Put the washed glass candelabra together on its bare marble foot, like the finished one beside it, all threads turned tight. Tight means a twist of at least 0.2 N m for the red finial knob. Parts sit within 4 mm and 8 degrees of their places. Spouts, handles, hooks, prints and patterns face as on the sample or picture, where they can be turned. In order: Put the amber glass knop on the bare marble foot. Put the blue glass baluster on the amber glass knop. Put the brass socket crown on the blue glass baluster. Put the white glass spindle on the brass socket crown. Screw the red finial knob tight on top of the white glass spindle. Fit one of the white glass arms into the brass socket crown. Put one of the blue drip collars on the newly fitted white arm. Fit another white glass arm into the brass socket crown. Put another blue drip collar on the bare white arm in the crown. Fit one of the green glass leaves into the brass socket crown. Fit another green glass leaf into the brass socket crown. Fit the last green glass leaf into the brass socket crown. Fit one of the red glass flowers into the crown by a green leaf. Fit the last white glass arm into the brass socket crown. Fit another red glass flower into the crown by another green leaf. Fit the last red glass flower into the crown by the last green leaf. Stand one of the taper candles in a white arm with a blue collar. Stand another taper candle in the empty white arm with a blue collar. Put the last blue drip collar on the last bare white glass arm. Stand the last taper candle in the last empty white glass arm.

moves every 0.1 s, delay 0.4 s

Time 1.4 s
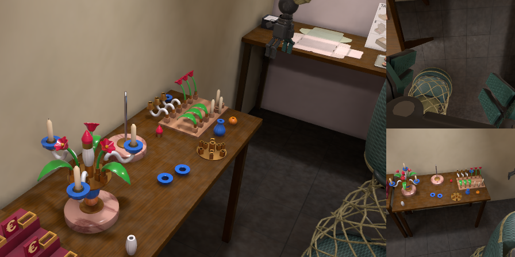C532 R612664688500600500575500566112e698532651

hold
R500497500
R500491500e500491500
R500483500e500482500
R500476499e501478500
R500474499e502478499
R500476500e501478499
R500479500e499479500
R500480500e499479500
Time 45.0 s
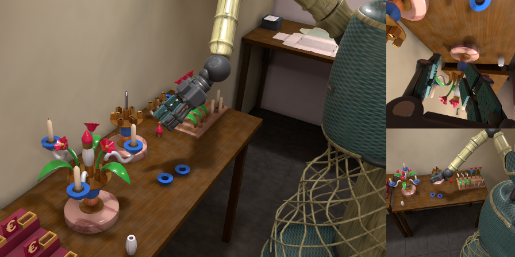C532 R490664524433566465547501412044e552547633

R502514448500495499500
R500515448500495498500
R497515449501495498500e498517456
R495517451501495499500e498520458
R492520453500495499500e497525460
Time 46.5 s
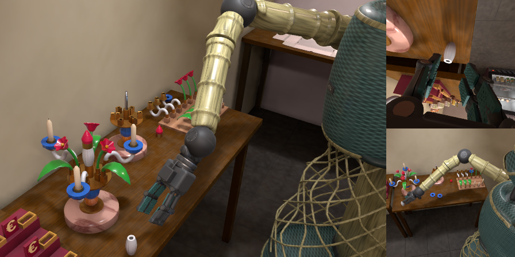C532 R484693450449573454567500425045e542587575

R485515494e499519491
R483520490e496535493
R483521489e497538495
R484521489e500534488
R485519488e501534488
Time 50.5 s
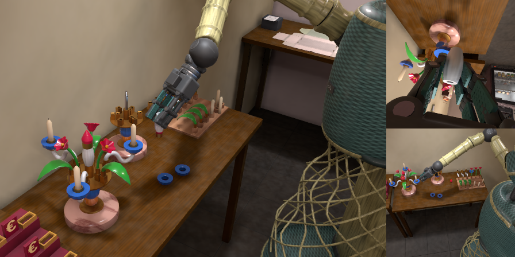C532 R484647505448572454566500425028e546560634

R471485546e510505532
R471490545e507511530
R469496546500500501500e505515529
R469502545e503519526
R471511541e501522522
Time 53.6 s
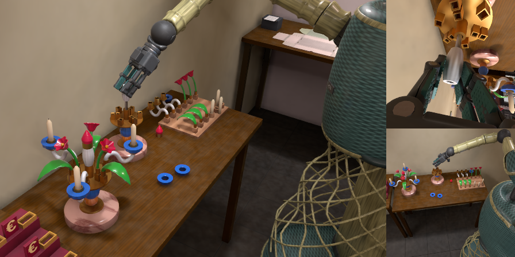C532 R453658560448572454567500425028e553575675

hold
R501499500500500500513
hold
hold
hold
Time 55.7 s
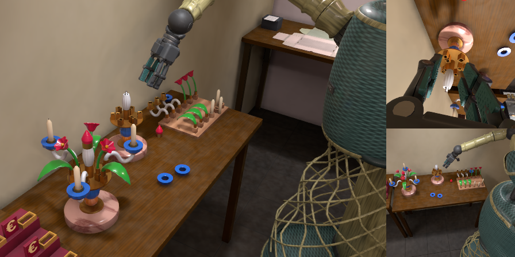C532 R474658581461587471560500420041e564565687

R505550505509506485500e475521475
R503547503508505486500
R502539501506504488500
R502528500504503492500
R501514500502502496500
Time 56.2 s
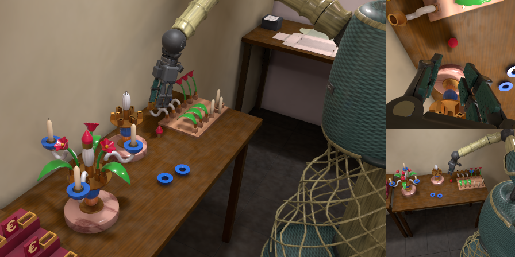C532 R482683589484598491550500414041e557570680

hold
hold
hold
R500510501
R500521502501500501500e496512499
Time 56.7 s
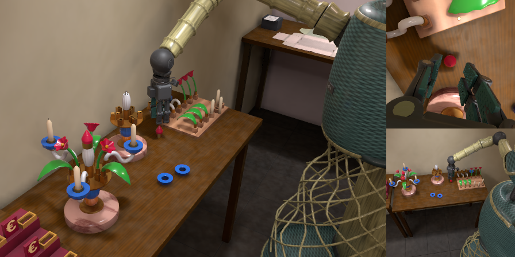C532 R482699590500600500545500411041e548580669

R500526501
R500526500
R500525499
R500521499
R501512500
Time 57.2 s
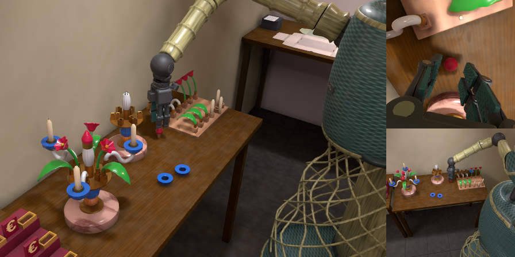C532 R482705590500600500545501411041e547582668

hold
hold
hold
R500500499500500500460
hold
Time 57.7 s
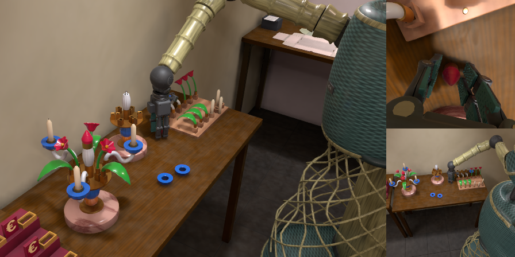C532 R482715590500600501545501411041e544588666

hold
hold
R500498500
R500488500
R500476500e505490506
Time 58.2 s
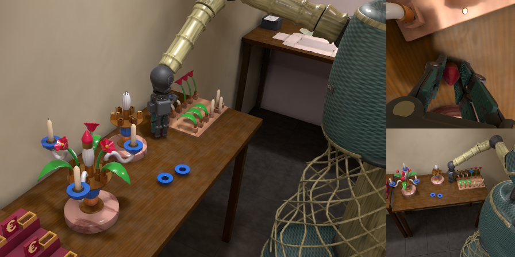C532 R482715590499600500545501411025e544588666

R499461498e508482507
R497452496e509476504
R495446493e509474502
R495447491e508475499
R494446489e507475496
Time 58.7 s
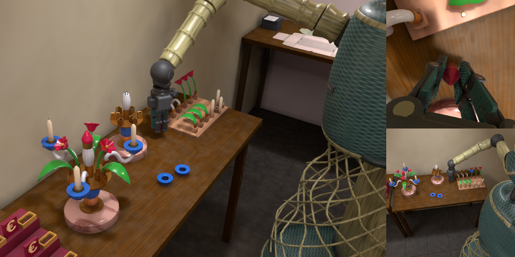C532 R482708590499600500545501411025e546586667

R494448488500499499500e506477494
R493448487e505478493
R493448486e505479492
R493448484e504480489
R490450483e502481485
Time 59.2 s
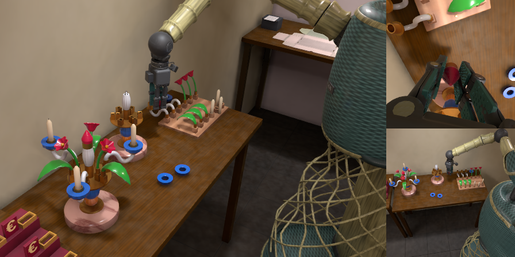C532 R480679586499600500545501411025e550572668

R483454480e498486479
R475460477500499500500e492492472
R469474474e487500467
R466487474e484507464
R471501480e485512470
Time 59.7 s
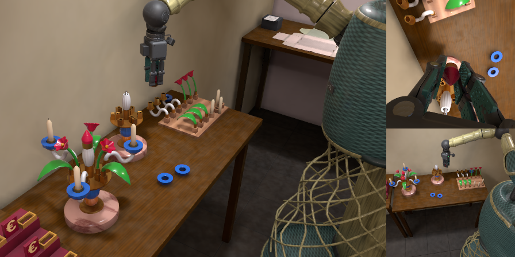C532 R475651577500600500546500411025e553560663

R479508487e489512480
R489507494
hold
R500500500500500501500
R501500500
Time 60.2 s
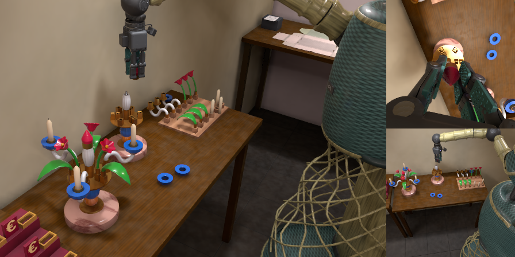C532 R460642564501600500547500411025e547562645

R500502499
R494508497
R489515495
R490519495499500500500
R493519496499500501500
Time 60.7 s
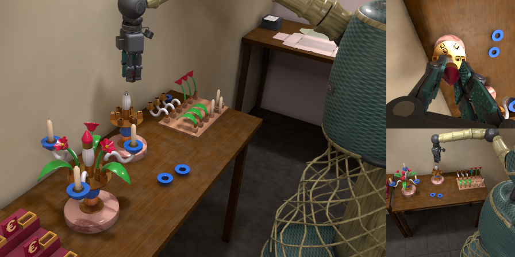C532 R458643563499600500546500411025e545563642

R497513498
R500508499
R501506500
R501506500
R500504500
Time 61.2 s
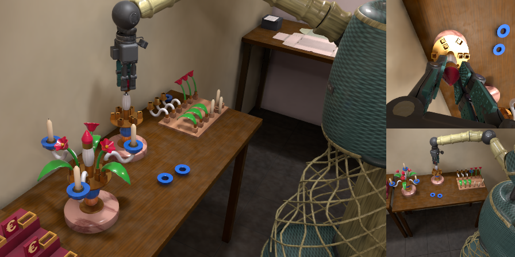C532 R454652561500600499547500412025e543569639

hold
hold
R500502500500522500500e500498498
R500502500500544500500
R500502500500552499500
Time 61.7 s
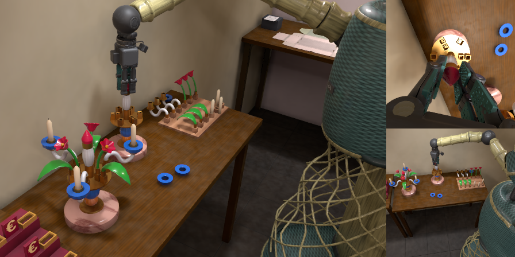C532 R454655561499600499547500411025e542570638

R500502500500553499500e503488490
R500502500500553499500
R500502500500555499500
R500502500500555499500e504488486
R500502500500554500500
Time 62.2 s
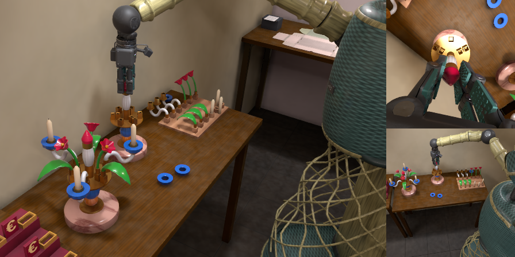C532 R454655561499600500486500401025e543566636

R500502500500554499500
R500502500500554499500e503489483
R500502500500554499500
R500502500500554499500
R500502500501555499500e504490480
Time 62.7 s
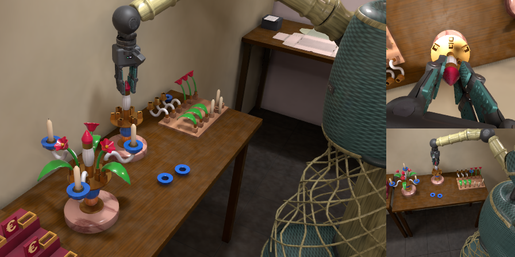C532 R454655561499600501408499461025e545559628

R500502499501554499500
R500502500500554498500
R500502500500554498500
R500503500500554499500
R500503499500554499500
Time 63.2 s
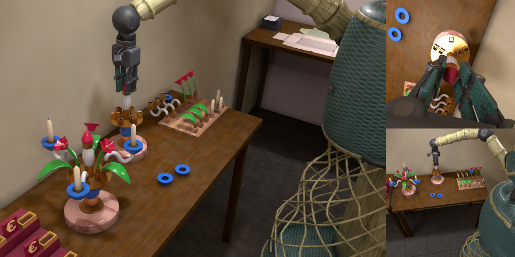C532 R454655561500600501419499559025e548552619

R500503499500555499500e504495478
R500503499499554499500
R500503500499554499500
R500503500500554499500
R500503499500554499500
